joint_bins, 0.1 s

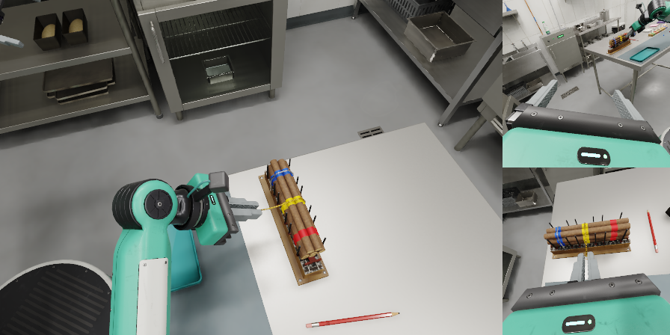R joints -41 71 61 128 -136 91 60, 432 -638 974, 51 -56 -65, -73 -68 0, 7. L joints 52 5 -8 97 77 -88 127, 647 28 1076, 20 -95 -25, -91 -8 -41, 110. Torso joints 499. Camera 199 -746 1518, 49 22 -84, 38 -93 -3

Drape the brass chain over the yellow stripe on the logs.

123 128 125 125 124 120 131 0 128 128 128 128 128 128 128 255 128
